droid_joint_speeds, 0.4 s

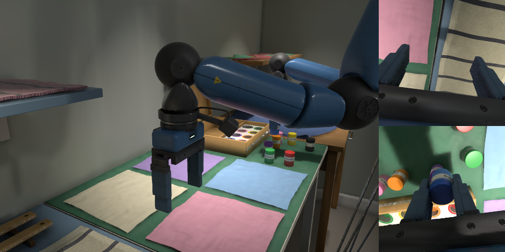R joints -6 -1 107 0 -106 6, 424 -179 128, 0 0 -100, 0 100 0, 33. L joints 39 13 97 0 -110 -39, 412 485 166, 0 0 -100, 0 100 0, 94. Torso joints 760. Base. Camera 146 886 426, 50 -82 -27, -85 -52 -1

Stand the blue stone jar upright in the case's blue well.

[0.00, 0.52, -0.64, 0.00, 0.11, 0.00, 0.68, 0.00, 0.00, 0.00, 0.00, 0.00, 0.00, 0.00, 0.000, 0.000, 0.000, 0.000]
